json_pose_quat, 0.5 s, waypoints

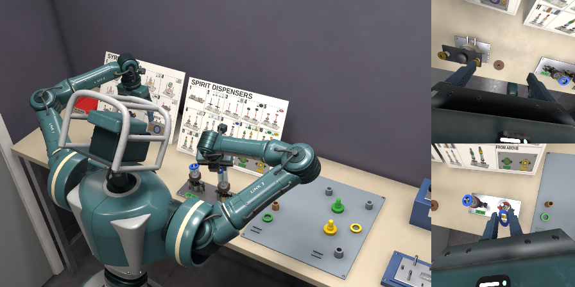R 395 -59 1078, 46 19 -87, 38 -92 1, 22. L 467 334 1121, 0 0 -100, 0 -100 0, 110. Base. Camera -631 -781 2175, 64 45 -62, 53 -85 -7
{"right": {"position": [0.395, -0.059, 1.078], "rotation": [0.047, -0.948, -0.188, -0.253], "gripper": 0.022}, "left": {"position": [0.467, 0.334, 1.121], "rotation": [0.000, -1.000, -0.001, -0.001], "gripper": 0.110}, "base": [0.000, 0.000, 0.000]}

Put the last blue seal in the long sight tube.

{"right": {"position": [0.409, -0.054, 1.077], "rotation": [0.048, -0.948, -0.187, -0.254], "gripper": 0.019}, "left": {"position": [0.467, 0.333, 1.121]}}
